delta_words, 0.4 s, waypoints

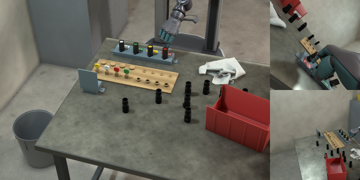R 115 1151 1614, -37 90 -25, -27 -36 -89, 0, tips 14 30 122, 21 59 122, 5 29 74, -8 31 75, -17 31 66. Base. Camera 1192, -2 66 75, 100 3 0

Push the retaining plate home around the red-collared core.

R left 2 near 3 tipaway 0t500501500i500500500m500500500r500500500l500500501
